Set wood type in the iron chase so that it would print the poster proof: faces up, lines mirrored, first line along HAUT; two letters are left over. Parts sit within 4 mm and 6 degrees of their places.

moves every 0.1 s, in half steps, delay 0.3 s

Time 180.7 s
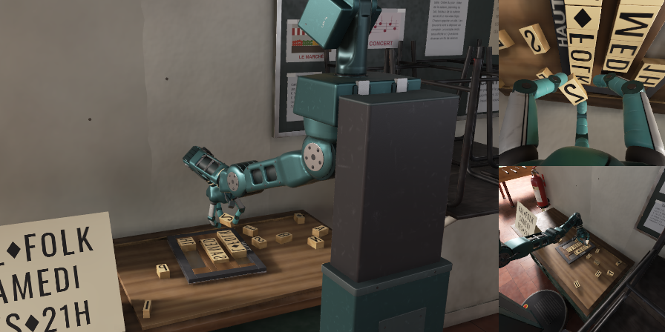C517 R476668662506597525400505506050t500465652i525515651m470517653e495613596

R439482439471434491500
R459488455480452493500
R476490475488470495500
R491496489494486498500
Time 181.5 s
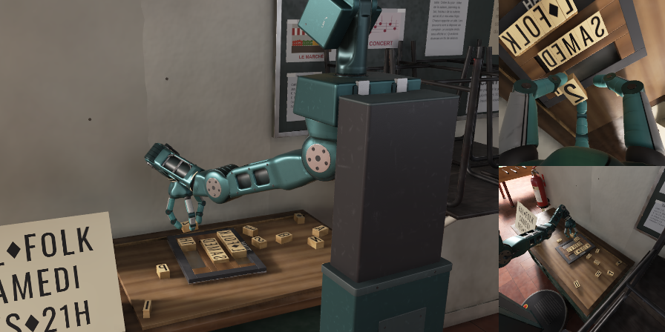C517 R453662638515599495435506424049t500465652i525515651m470517653e483612585

R501510498e500512500
R501526498e500528500
R500540500e500538500
R499546502e500540500
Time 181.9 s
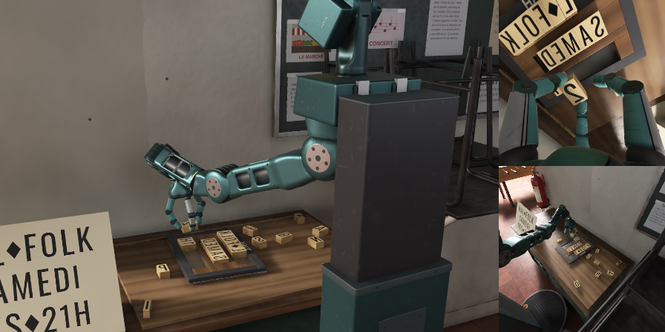C517 R453662638515599494435505424049t500465652i525515651m470517653e483612585

R500544500e500540500
R500534500e500538500
R500518500e499528502
hold
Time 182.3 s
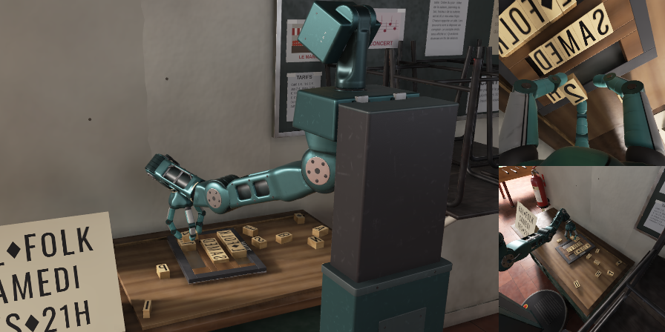C517 R453671638515599494435505424049t500465652i525515651m470517653e483619585

hold
hold
hold
R500512503
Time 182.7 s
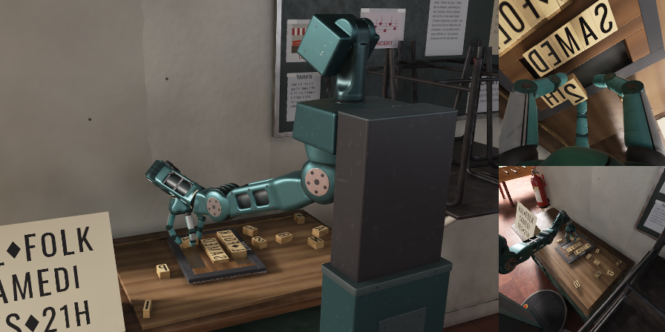C517 R453674638515599494435505424049t500465652i525515651m470517653e483625585

R502522507
R501524506500502500500
R500522503
R500514500
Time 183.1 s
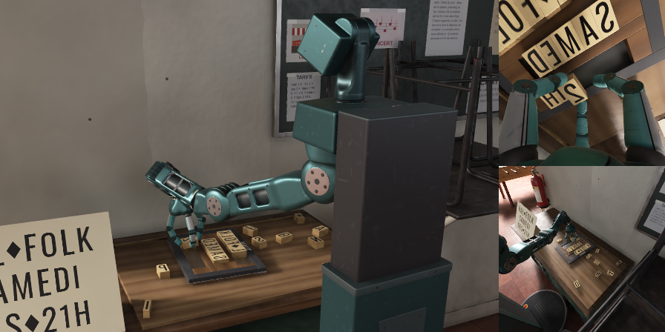C517 R453676638515599494435505424049t500465652i525515651m470517653e483624585

R497506500
R497502500498500506500
R500502503495500512500
R505506504496500515500
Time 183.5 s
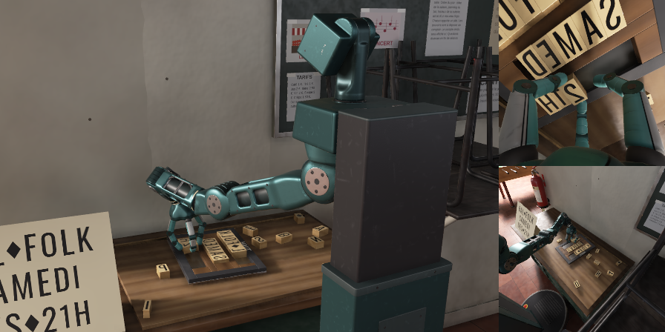C517 R453680639515599494435505425049t500465652i525515651m470517653e483624586

R505506504496500515500
R503508503497498510500
R502506504
R502504504
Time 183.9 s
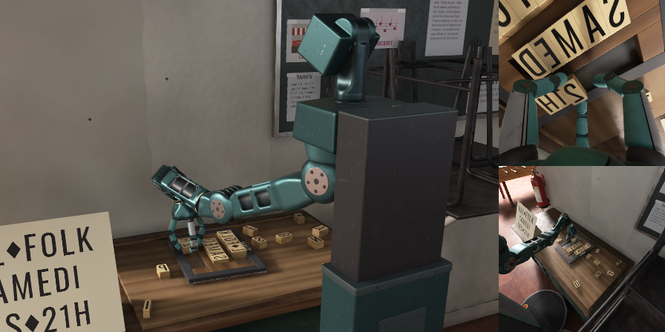C517 R453681639508599492434499425049t500465653i525515651m470517653e486627586

R499502504t500503500m504497499
Rt500501500m501499500
Rt500499500i501500500m499500500
Ri501501500m499501500
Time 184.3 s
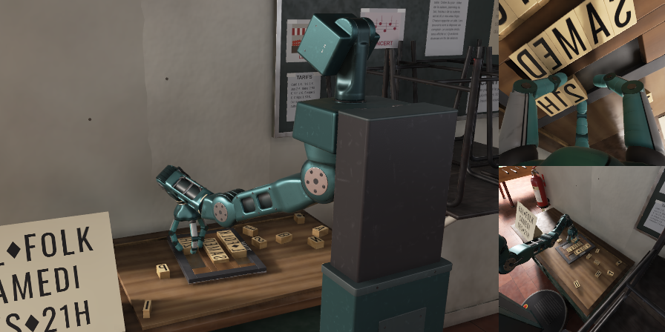C517 R453682640503599490435495424049t500465653i525515651m470517653e488629587

Rt500498500i502501500m498501500
Rt500498500i503502500m498501500
Rt500498500m498501500
Rt500498500m498501500
Rm498501500
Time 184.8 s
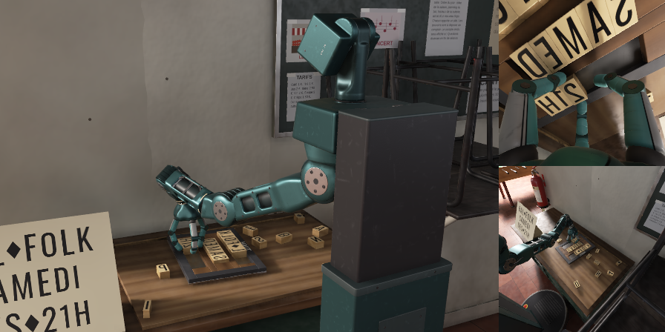C517 R453682640503600491435495424053t500463653i526515651m469518653e488629587

Rt500498500m498501500
Rm498501500
Rm498501500
hold
Rt500500499
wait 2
R503502500t500502500
Rt500502501
Rm500500501
hold
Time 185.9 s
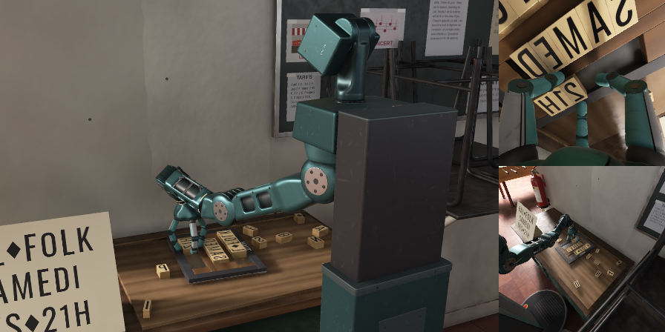C517 R453682640503599491435495424058t500460652i529516651m466519652e488629587

hold
R500488500m501499500
R502476501500502500500
R504472508502510504500i503502501
R510478519503522505500t500503500i500500501m503498500
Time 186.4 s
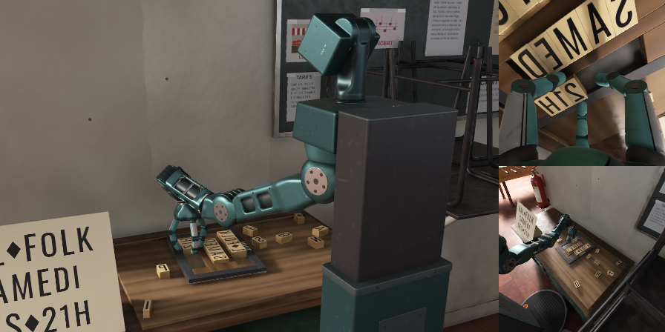C517 R453682640503600491435495424057t500462653i529516651m466520653e488629587

R523486538507540511500t500506500i498499501m505497500
R538494555512558517500
R550498571515574523500t500505500i497498501m505497500
R556496580515584526500t500503499i498499499m503498499
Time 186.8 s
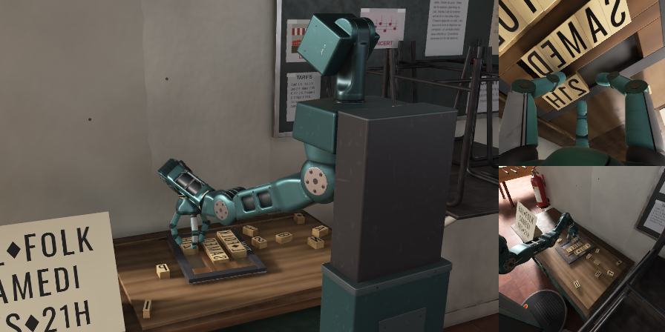C517 R454677642500600492429494429057t500462653i530517652m467519653e488628588

R557494581514588530500t500504499i495497499m505497499
R557492576512588533500t500501500i499500500m502499500
R555492569507586535500
R553492565502586538500
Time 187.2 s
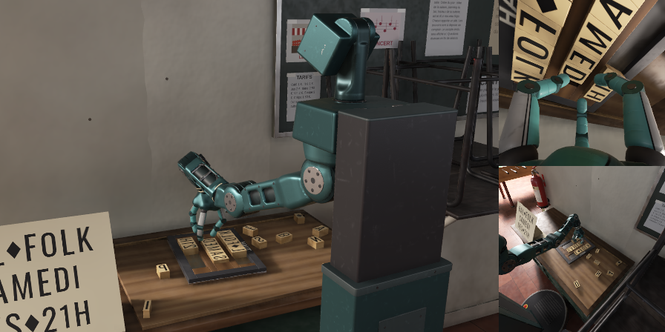C517 R463676657483598506405485474046t500469653i527515653m472516653e496625597

R554492558498586540500
R551492551495584540500
R552494544492584540500
R553496539488584542500
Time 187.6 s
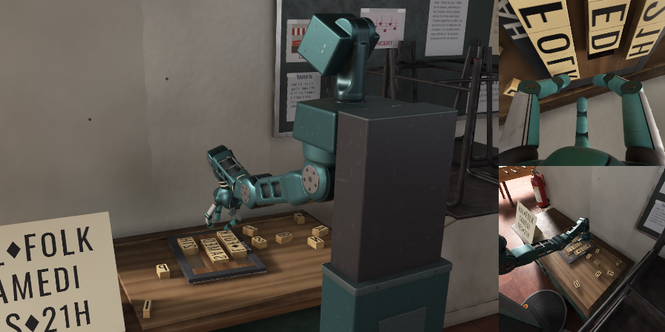C517 R475674673469591528415460535043t500470652i526515652m474515653e507623605

R554498535485582543500
R557498532484582544500
R558500527484582544500
R558500525483580546500
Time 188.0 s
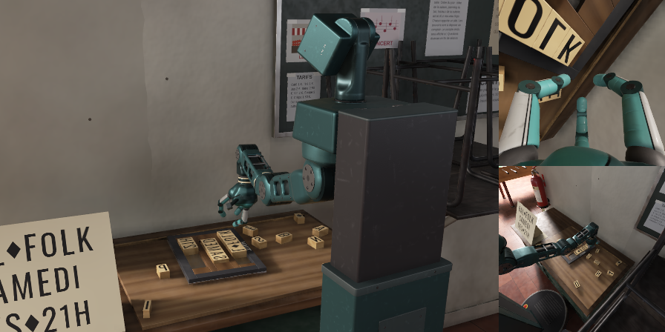C517 R486673684466583544467446577043t500470653i526515653m474515653e520623610

R558500525483580546500
R558500525483582546500
R556498523484580547500
R553498524486580548500
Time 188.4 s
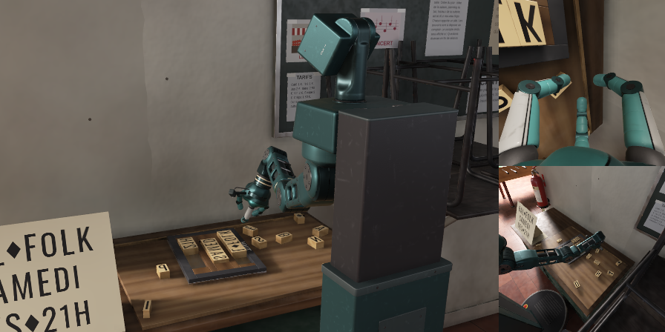C517 R498672691470579554536457583043t500470653i526515653m474515653e532629610

R555498525485580550500
R555498528485578550500
R557498529485578550500
R555500530483576551500
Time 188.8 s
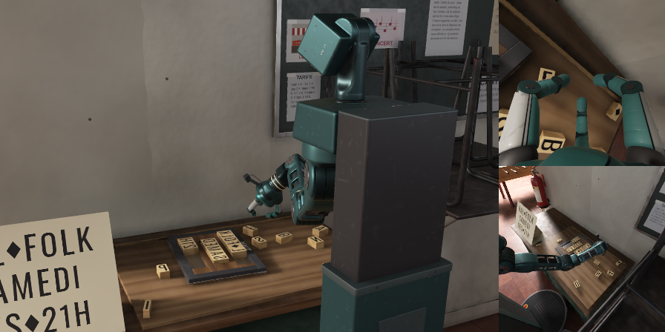C517 R511672696478577560587488547043t500470653i526515653m474515653e541638605

R558504533483576551500
R560508537483576551500
R563512540485576552500
R565512541486574554500
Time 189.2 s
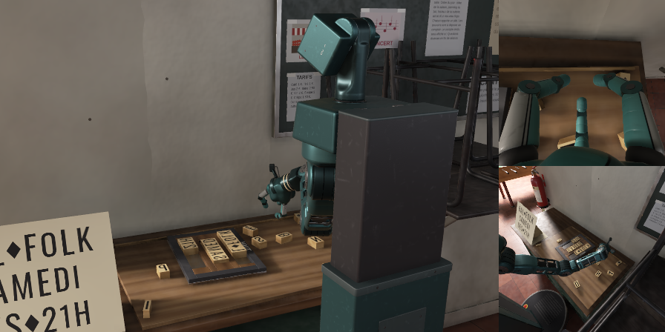C517 R523672703484578560596527490043t500470653i526515653m474515653e546643601

R562512538489568551500
R554510535493558543500
R539506525497540529500
R523502516500524516500
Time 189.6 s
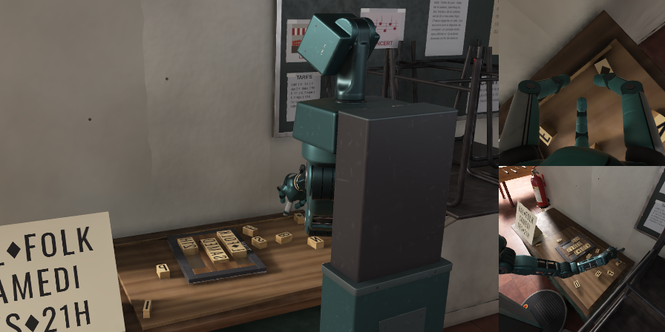C517 R536674711486580558558554439043t500470653i526515653m474515653e549643602

R509502508499512507500
hold
R500500500
hold
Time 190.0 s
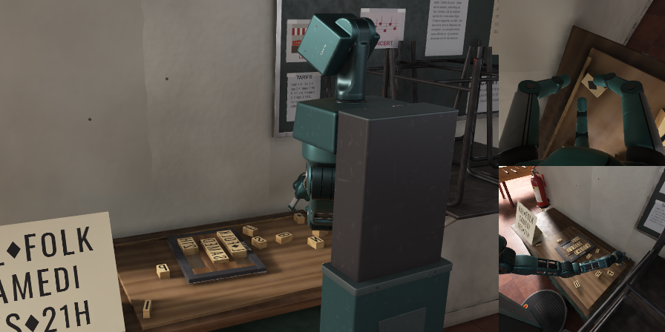C517 R545675717485579559522561424043t500470653i526515653m474515653e551640604

hold
R498514499
R497526497501498498500
R497532497
R498530496
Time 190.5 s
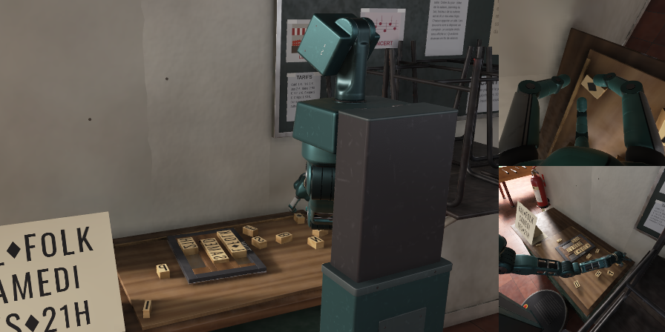C517 R546675718485579559519561423043t500470653i526515653m474515653e551639604

R498524499
R500516500t500503500i497499500m503498500
R500508500t500509500i493496500m507496500
Rt500507500i494497500m506497500
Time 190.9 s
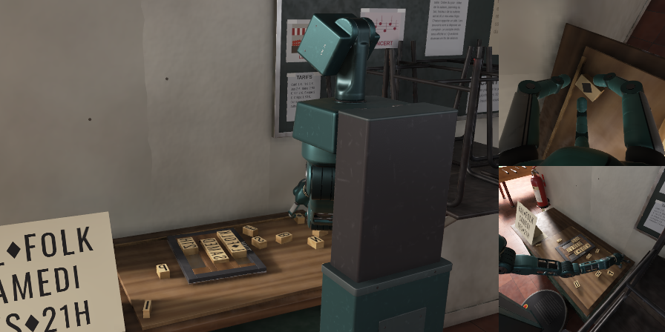C517 R545681717485579560520562424043t500470653i526515653m474515653e551640604

Rt500504499i495497498m505497498
R500500500t500502500i498499500m502499500
Rt500501500i499499500
R500500500t500503499i496497499m504497499
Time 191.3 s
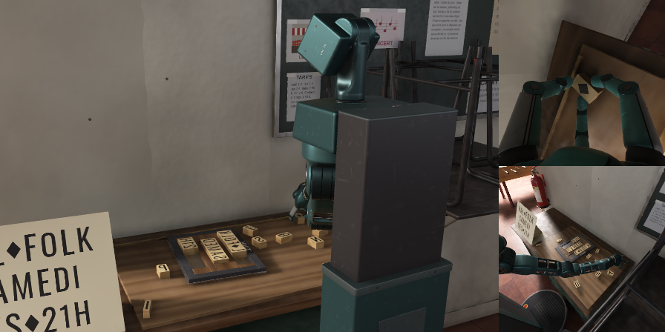C517 R545684717485579560520562424032t500477653i521512653m479512653e551640604

Rt500503499
R500498500t500503499i495497498m505497498
R500484500
R498468499
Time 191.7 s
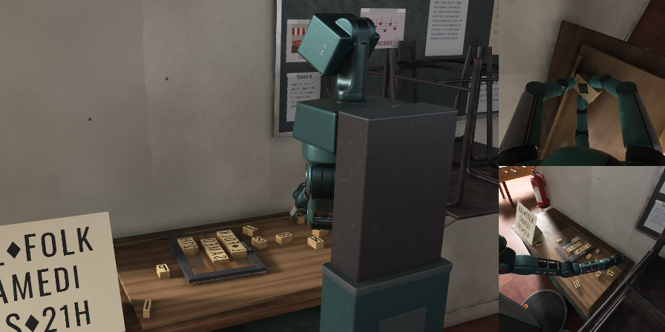C517 R545684717485579560520562424028t500479652i520511653m480511653e551639604

R497454495500498500500
R495452488499496502500
R490468468499494502500
R484490448499490502500
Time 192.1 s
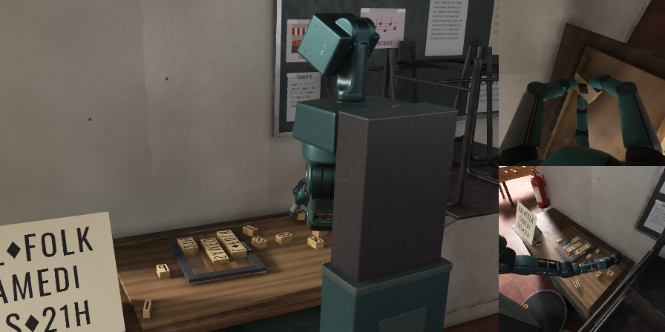C517 R545680717485579560520562424026t500481651i520511652m480511653e550640604

R474502421500486503500
R467502399500484503500
R464502384500484503500
R463500378500486500500
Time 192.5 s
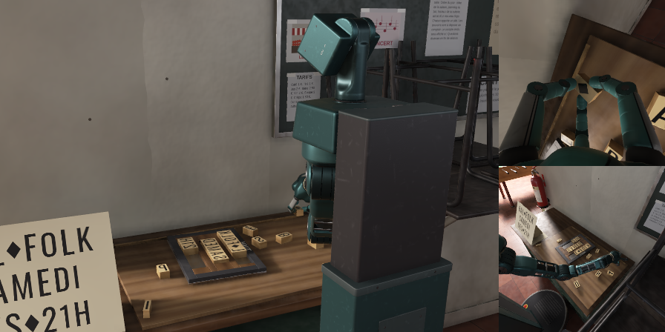C517 R542674708481579558524561425026t500481651i520511652m481511653e550647598

R463500376500488500500
R463502378500490500500
R467506387498492499500
R472510399498494499500
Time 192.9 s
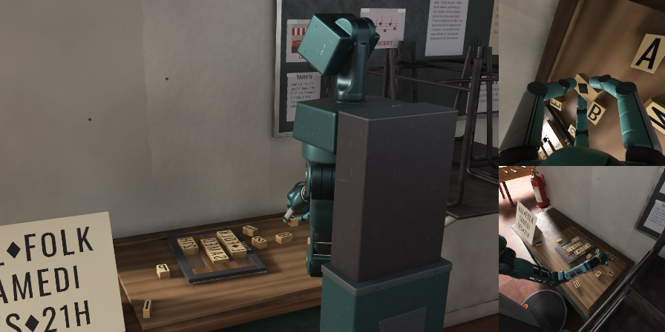C517 R536674686475578557530562428026t500481651i520511652m481511653e548663579

R479522425498496499500
R486532452498496499500
R492534478
R498528493
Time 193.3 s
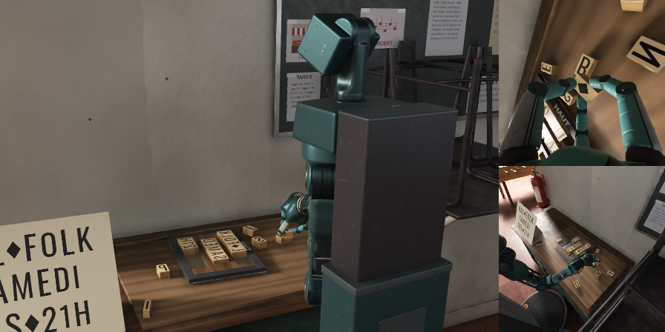C517 R529675659473578556535562430026t500481651i520511652m481511653e546672559

R500520500
R500514500
R500512500
R500510500
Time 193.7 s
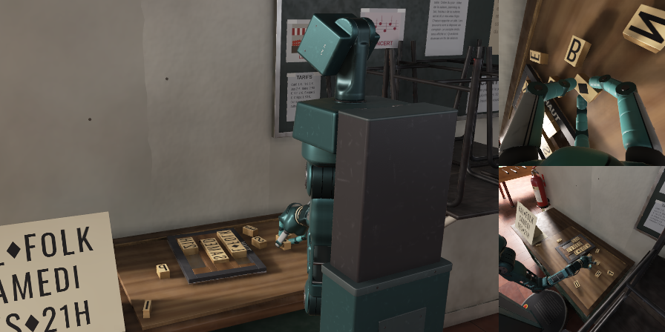C517 R527682655473579555536561430026t500481651i520511652m481511653e545674551

Rt500497501i498499499m502499499
Rt500492501i503502500m497502500
Rt500489501i506504500m494504500
Ri507504500m493504500
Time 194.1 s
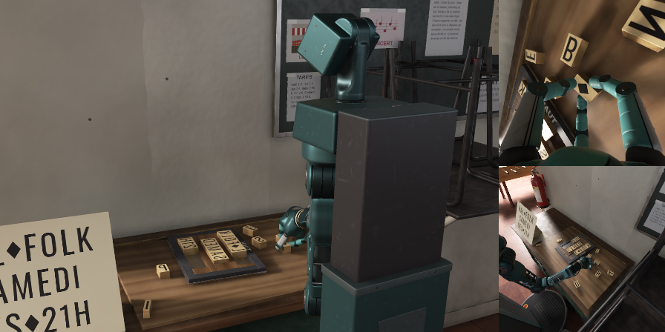C517 R527684655472579555536561430026t500481651i519511652m481511652e545675550

Ri505503500m495503500
Ri502501500m498501500
hold
hold
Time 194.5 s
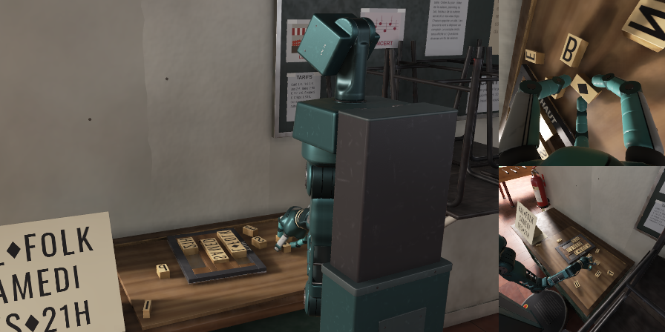C517 R527684655472579555536561430040t500471652i524514652m476514652e545675550

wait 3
R500484500
R502468501
R505458507500498500500
R511458515500496500500t500497500i502501500m498501500
R529470534499492502500t500491500i507504500m493504500
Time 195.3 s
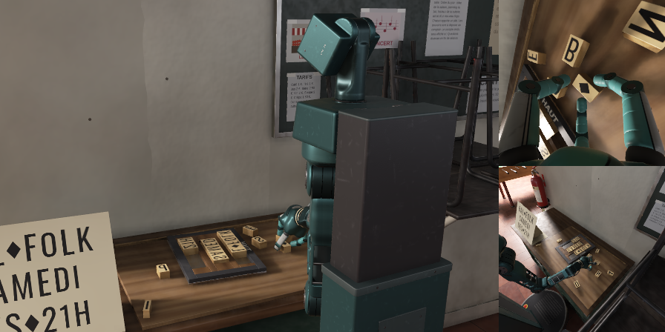C517 R527682655472579555536561430044t500470652i526515652m474515653e545674551

R546488554499488502500t500488500i511506500m489506500
R565498572497484500500t500490500
R577500582497480500500
R580500585500482500500
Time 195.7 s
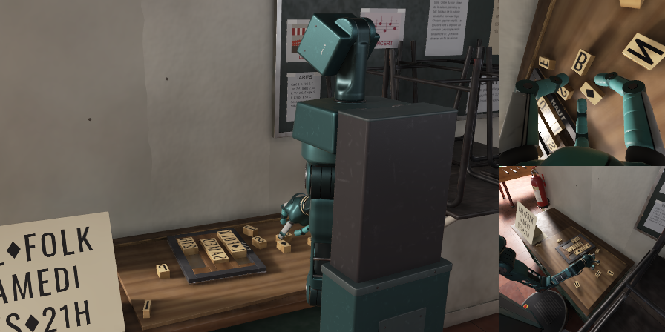C517 R530675659471579554538561431049t500467652i528516652m472516653e547672559

R580500582503484500500
R570498569503488500500
R558496556503494500500
R539498538
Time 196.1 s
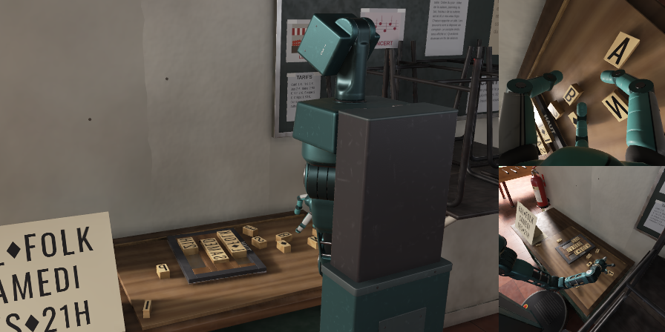C517 R547675678463579548548561437069t500457652i537521652m463521653e557663578

R525498520500500500500
R509500508
hold
R500500500
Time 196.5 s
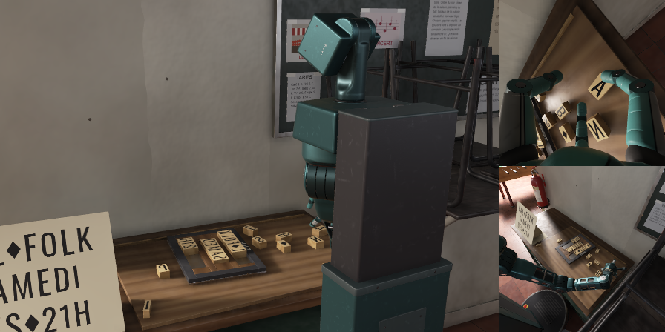C517 R559674689460579547551562440069t500457652i537521652m463521653e566651590

R500500500
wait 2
R500512500
R501526498
R500534497500498500500
R498532499
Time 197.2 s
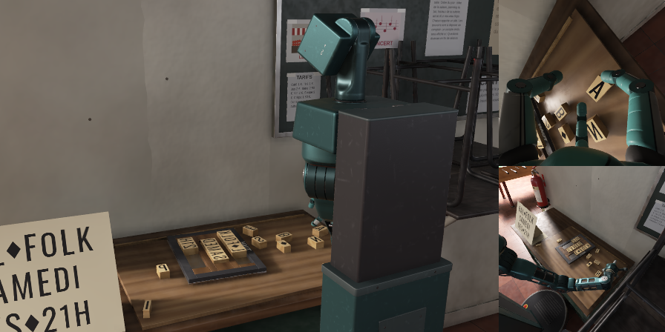C517 R559674690460579547551562440069t500457652i537521652m463521653e567650591

R500524500
R500516500t500503500i498499500m503499500
R500508500t500508500i493496500m507496500
R500504500t500512500i490494500m511494500
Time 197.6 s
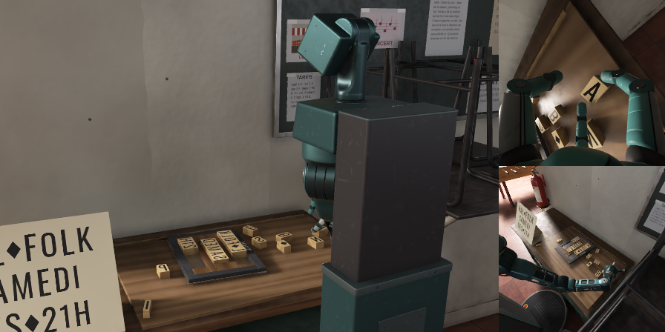C517 R559680689460579547551562440069t500457652i537521652m463521653e567650591

R500502500t500502499i497498499m503498499
Rt500503499i495497499m505497499
hold
Rt500504500i495497499m505497499
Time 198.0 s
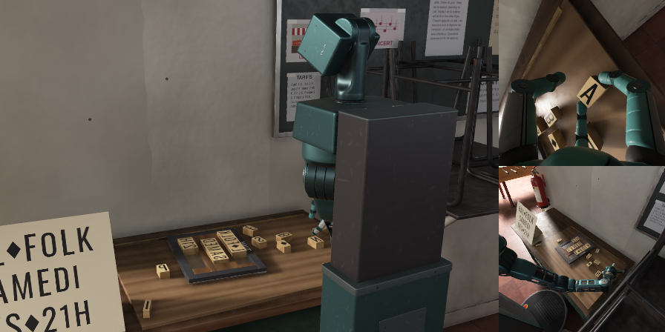C517 R559683689460579547551562440057t500464653i532519653m468518653e567650591

hold
R500496500
R500484500
R500468500501500498500
R497452497503498497500
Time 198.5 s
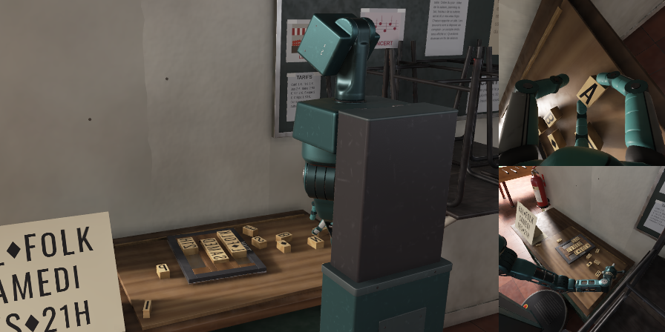C517 R559683689460579547551562440052t500468652i531518652m470518652e567650591

R494448495506492492500
R486460488515478482500
R477476484523464470500
R467486477535450459500
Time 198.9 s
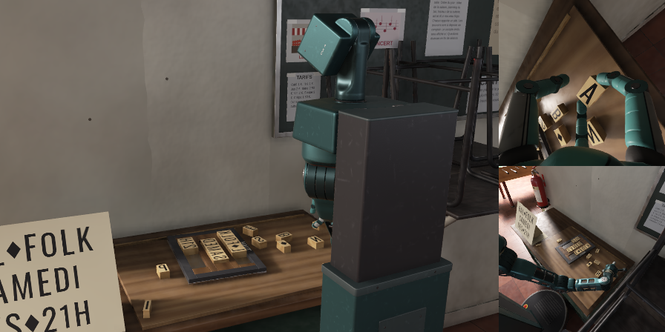C517 R559675689461579548553562442052t500469652i531518652m470518652e567650591

R459488474545442449500
R458490473550440446500
R458492473552440444500
R456498474551442441500
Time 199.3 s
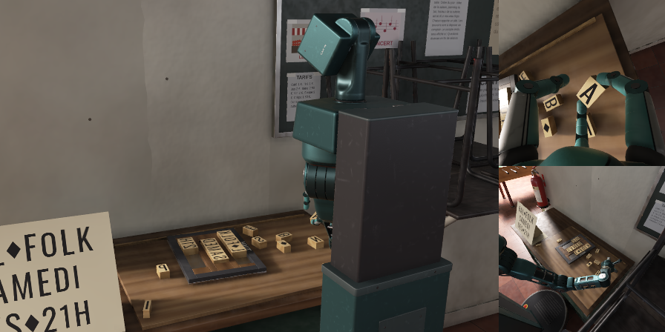C517 R554670685466577554581553475052t500469652i531518652m470518652e565651591

R458502475551444439500
R458506475549446434500
R459508474548448433500
R462508474546450432500
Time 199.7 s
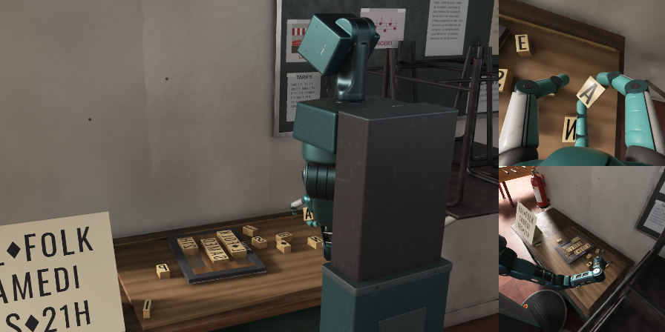C517 R545668680471566569595512529051t500469652i531518652m470518652e561656587

R464508475545448431500
R462506474542448428500
R463504472540448427500
R466502472539446428500
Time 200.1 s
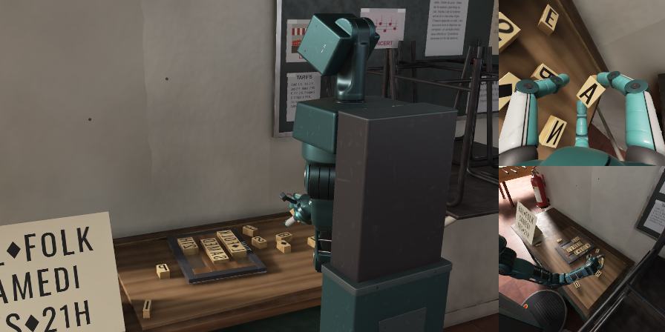C517 R536670674471553580568452556051t500469652i531518652m470518652e554661581

R466502472536446429500
R465500471535446427500
R465498471533444426500
R467496470533444426500
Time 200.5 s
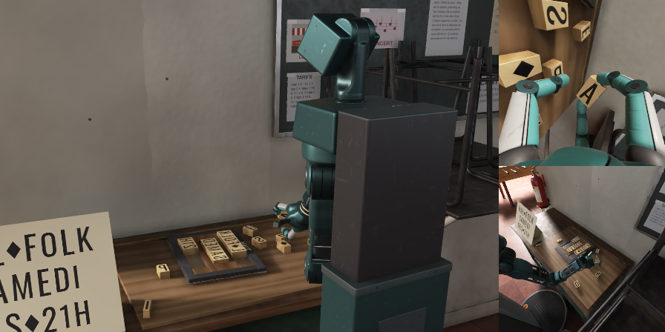C517 R529670669466545583516416552051t500469652i531518652m470518652e547666575

R469496472533444426500
R469494472532444425500
R470494470532444428500
R470494467532442428500
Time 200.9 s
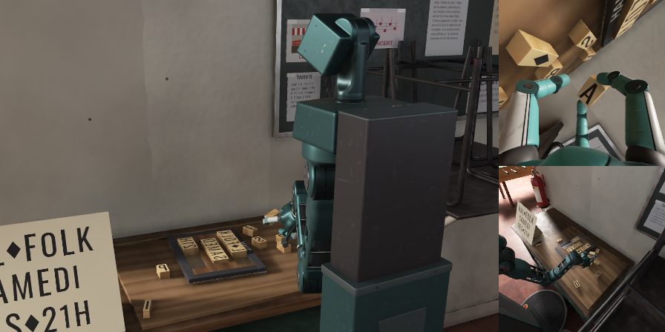C517 R522670662456545578451415521051t500469652i531518652m470518652e541669569

R469494466532442428500
R467494465532442428500
R465494463530442426500
R462496461529440428500
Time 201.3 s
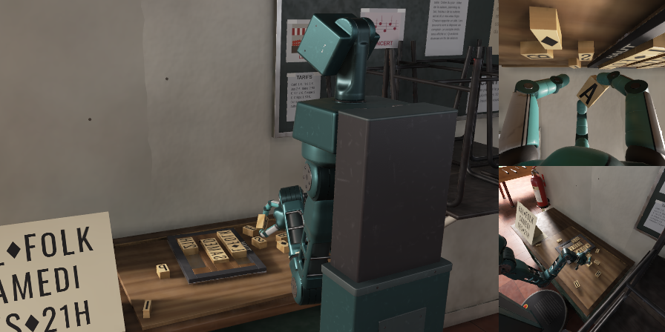C517 R514669654451554568413461468051t500469652i531518652m470518652e538672560

R459500458528438429500
R458506457525438430500
R455508457524438431500
R455510460524438434500
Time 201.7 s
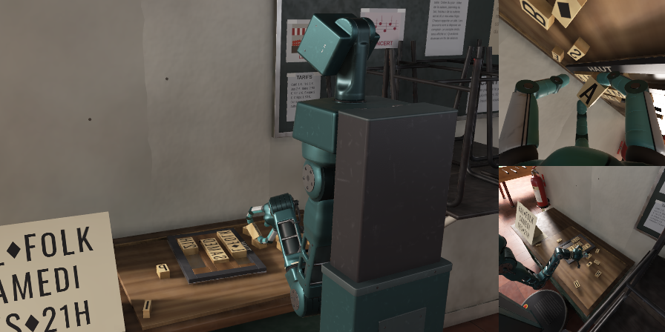C517 R507668646455566560432518429051t500469652i531518652m470518652e538674551

R457510464523440438500
R466510472517452452500
R477510481514468467500
R488512490510482482500
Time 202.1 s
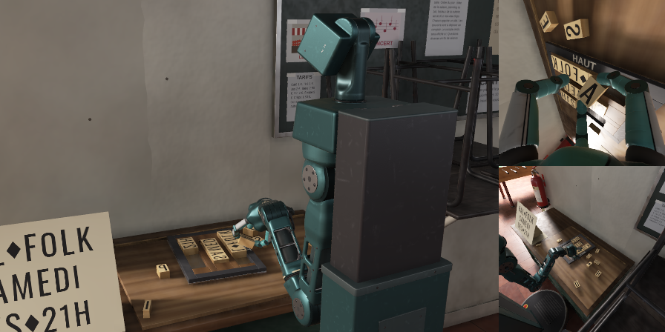C517 R499670638464575555481552417051t500469652i531518652m470518652e539675544

R495512496504492493500
hold
hold
hold
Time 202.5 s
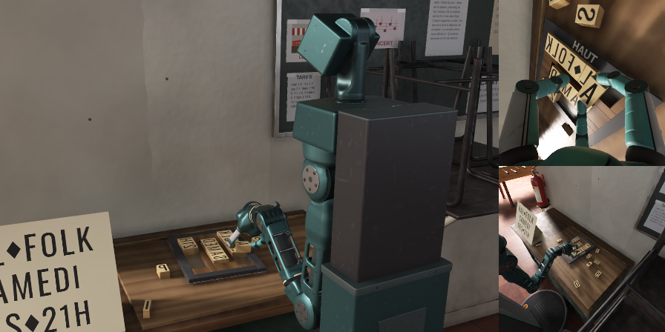C517 R493672633471578555519562424051t500469652i531518652m470518652e540676540

hold
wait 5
R500510500500498500500
R500518500502498501500
R500522500
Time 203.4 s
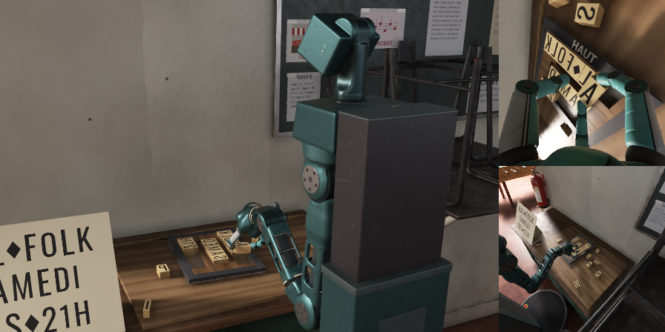C517 R493673633471578555519561423051t500469652i531518652m470518652e540676540

R498522499
R500514500
R502506501
R502502501502500494500
